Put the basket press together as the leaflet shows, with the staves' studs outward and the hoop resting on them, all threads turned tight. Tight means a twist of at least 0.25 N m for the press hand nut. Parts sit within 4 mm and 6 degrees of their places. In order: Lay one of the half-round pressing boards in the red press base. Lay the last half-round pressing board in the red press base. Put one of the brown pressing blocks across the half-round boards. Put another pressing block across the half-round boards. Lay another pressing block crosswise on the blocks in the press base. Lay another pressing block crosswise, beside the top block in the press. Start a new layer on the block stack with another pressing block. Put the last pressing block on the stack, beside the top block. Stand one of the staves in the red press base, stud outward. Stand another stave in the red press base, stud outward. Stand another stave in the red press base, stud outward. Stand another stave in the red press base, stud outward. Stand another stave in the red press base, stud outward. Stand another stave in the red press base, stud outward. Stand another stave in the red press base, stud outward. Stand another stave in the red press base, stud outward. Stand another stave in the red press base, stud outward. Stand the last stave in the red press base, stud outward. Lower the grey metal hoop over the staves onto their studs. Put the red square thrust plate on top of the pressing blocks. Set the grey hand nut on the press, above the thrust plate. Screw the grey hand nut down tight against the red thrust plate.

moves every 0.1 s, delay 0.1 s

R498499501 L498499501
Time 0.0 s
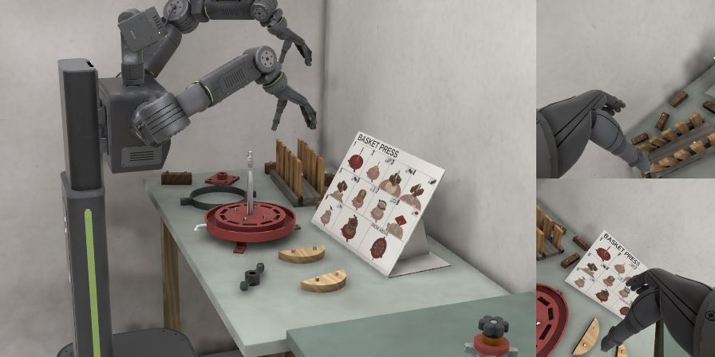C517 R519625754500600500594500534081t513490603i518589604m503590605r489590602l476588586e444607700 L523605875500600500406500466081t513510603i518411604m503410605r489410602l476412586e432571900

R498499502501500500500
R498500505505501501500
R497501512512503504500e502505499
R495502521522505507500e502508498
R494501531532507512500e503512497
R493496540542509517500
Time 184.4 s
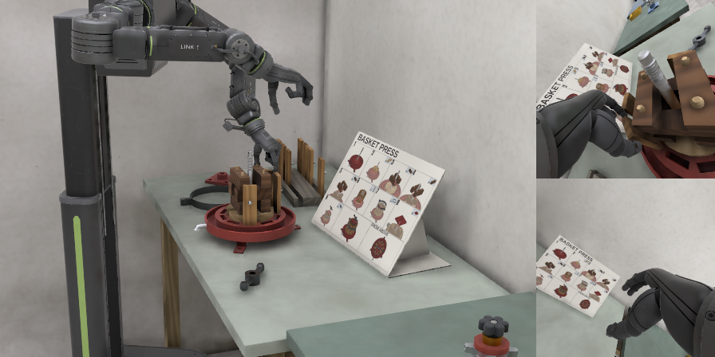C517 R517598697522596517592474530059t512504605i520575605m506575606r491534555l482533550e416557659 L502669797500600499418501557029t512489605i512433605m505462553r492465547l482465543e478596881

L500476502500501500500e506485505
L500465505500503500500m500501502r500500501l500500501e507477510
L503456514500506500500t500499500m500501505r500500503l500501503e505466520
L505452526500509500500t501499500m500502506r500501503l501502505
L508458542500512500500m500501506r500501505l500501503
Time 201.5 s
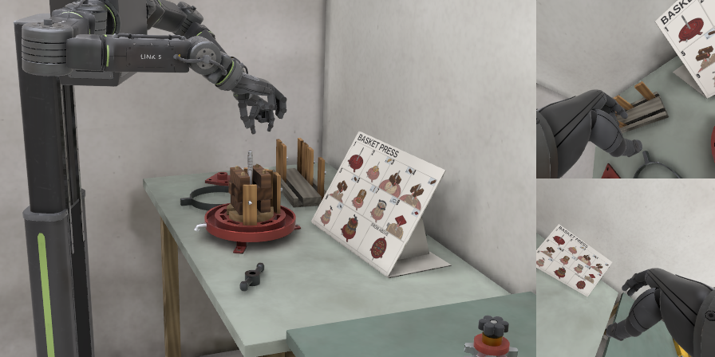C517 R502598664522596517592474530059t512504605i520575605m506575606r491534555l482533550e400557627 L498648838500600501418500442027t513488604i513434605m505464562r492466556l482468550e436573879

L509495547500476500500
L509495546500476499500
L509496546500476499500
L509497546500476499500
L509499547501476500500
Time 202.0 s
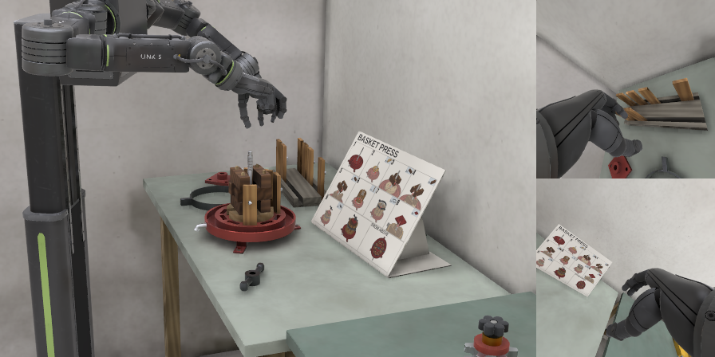C517 R502598664522596517592474530059t512504605i520575605m506575606r491534555l482533550e400557627 L502646857500600500443500418027t513488604i513434605m505464562r492466556l482467550e434570880

L509500547501476500500
L509501547501476500500e508500497
L509502548500476500500
L510505549500476499500
L510508550500476499500
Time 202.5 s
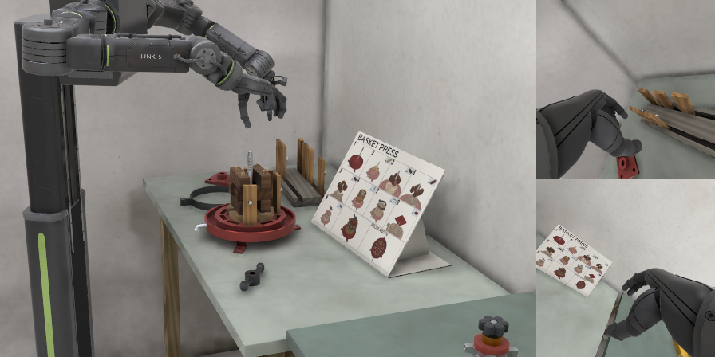C517 R502598664522596517592474530059t512504605i520575605m506575606r491534555l482533550e400557627 L506647877500600500474500403027t513488604i513434605m505464562r492466556l482467550e436570880

L510513551501476499500
L510518552501476500500
L509526548501477500500
L508533541501479500500
L505536530501483499500
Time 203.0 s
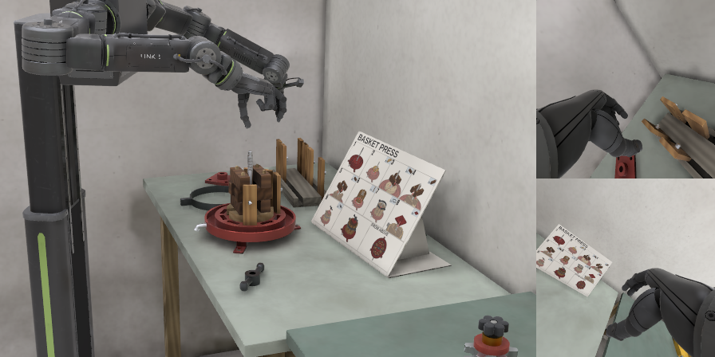C517 R502598664522596517592474530059t512504605i520575605m506575606r491534555l482533550e400557627 L510653896500600500505500400027t513488604i513434605m505464562r492466556l482467550e443575875

L502535518501486499500
L500529509501491499500
L499522503
L499514501
hold
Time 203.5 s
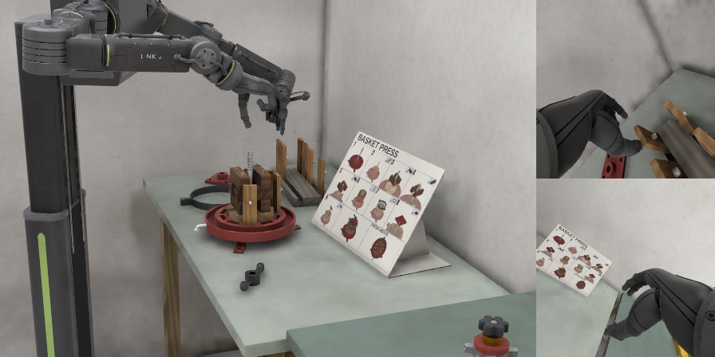C517 R502598664522596517592474530059t512504605i520575605m506575606r491534555l482533550e400557627 L512667904500600500524500403027t513488604i513434605m505464562r492466556l482467550e452586866

hold
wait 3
L499499499
L499499498
hold
hold
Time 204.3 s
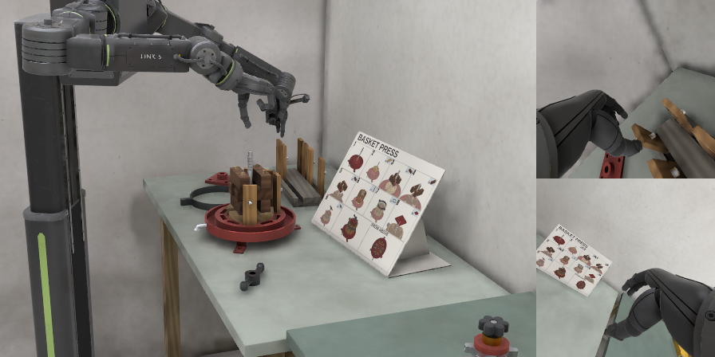C517 R502598664521596517592474530059t512504605i520575605m506575606r491534555l482533550e400557627 L512668904500600501524501403027t513488604i513434605m505464562r492466556l482467550e453587864

hold
L498502500t500502500i500497500
L497505499499499501500
L497509499
L497512498
L498514499
